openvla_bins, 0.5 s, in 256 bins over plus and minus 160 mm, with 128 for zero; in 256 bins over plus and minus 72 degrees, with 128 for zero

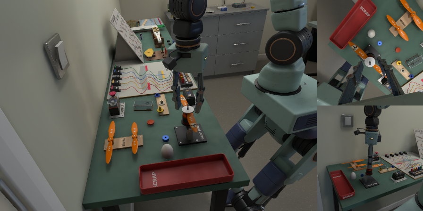R 90 -5 632, 8 82 57, -91 -17 38, 52. Camera 494, -8 -82 -57

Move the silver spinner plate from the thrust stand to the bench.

127 131 129 128 128 128 22
